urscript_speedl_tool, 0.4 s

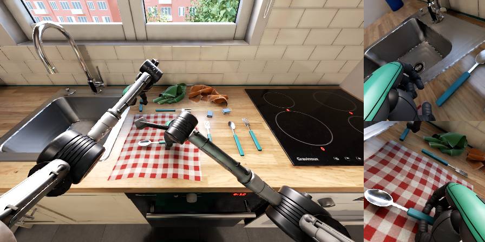R -56 428 328, -22 98 -3, 0 3 100, 3, tips 17 33 107, 18 58 108, 6 45 64, -10 42 57, -22 41 52. L -209 389 526, -1 98 17, 99 4 -13, 14, tips 17 -26 106, 18 -67 107, 6 -43 74, -9 -41 66, -22 -39 60. Base. Head 0 39. Camera 590, 0 69 73, 100 0 0

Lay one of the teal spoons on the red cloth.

speedl(in_tool([-0.003, 0.001, 0.010, 0.00, 0.00, 0.00]), a=5) # right
rq_move(255) # right
set_thumb([0.000, 0.000, 0.000]) # right
set_index([0.000, 0.000, 0.000]) # right
set_middle([0.000, 0.000, 0.000]) # right
set_ring([0.000, 0.000, 0.000]) # right
set_little([0.000, 0.000, 0.000]) # right
speedl(in_tool([0.000, 0.000, 0.000, 0.00, 0.00, 0.00]), a=5) # left
rq_move(217) # left
set_thumb([0.000, 0.000, 0.000]) # left
set_index([0.000, 0.000, 0.000]) # left
set_middle([0.000, 0.000, 0.000]) # left
set_ring([0.000, 0.000, 0.000]) # left
set_little([0.000, 0.000, 0.000]) # left
set_base([0.000, 0.000, 0.000])
set_head([0.00, 0.00])
